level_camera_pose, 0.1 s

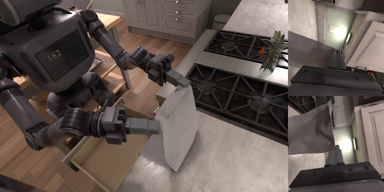R -18 353 206, 99 10 -9, 10 -100 -1, 2. L 78 350 348, 67 3 -74, 3 -100 -2, 2. Camera 1537, -10 74 66, 99 13 0
R496588302599510491510400499002 L519588337567503426503400498002

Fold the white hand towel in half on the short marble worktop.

R496573301599505491505400499000 L520573336565497424498400503000
